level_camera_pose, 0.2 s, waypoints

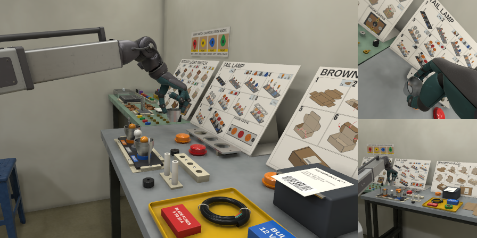R -12 182 922, 1 100 1, 93 -2 38, 46, tips 15 15 122, 24 76 123, 6 77 123, -8 28 65, -17 31 57. Base. Camera 282, 1 23 97, 100 -3 0
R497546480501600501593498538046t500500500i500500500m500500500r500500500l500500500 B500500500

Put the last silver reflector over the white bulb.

R491542470501600500596499530031t501513498i499494499m500494498r500500499l501500501
